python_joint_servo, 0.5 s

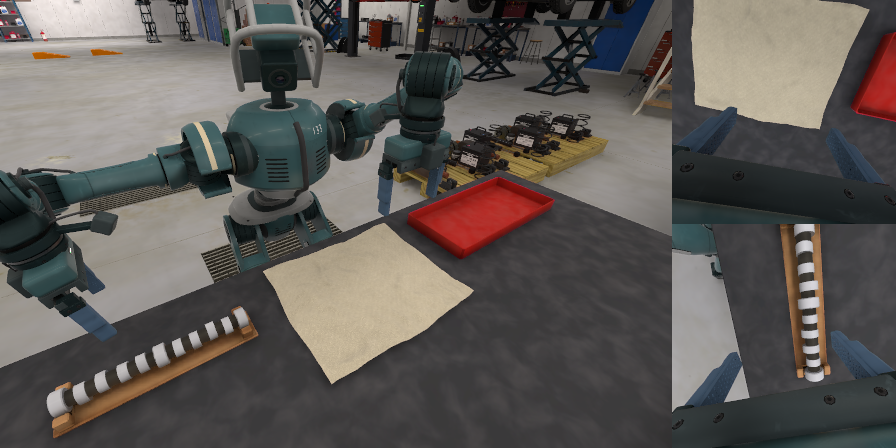R joints 60 90 -37 100 -76 110 -82, 346 -471 139, 1 17 -99, 99 11 3, 110. L joints 125 14 -102 72 -57 98 -123, 478 50 238, 0 0 -100, 0 100 0, 110. Torso joints 244. Base. Camera 818 -335 525, -69 45 -57, 55 84 1
right.servo_j([1.053, 1.565, -0.646, 1.745, -1.325, 1.925, -1.425])
right.gripper.move(0.110)
left.servo_j([2.183, 0.252, -1.773, 1.260, -0.997, 1.718, -2.151])
left.gripper.move(0.110)
torso.move(0.244)
base.move(0.000, 0.000, 0.000)

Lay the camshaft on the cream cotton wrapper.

right.servo_j([1.494, 1.412, -1.094, 1.775, -1.428, 1.944, -1.191])
left.servo_j([2.186, 0.252, -1.779, 1.260, -0.993, 1.715, -2.154])
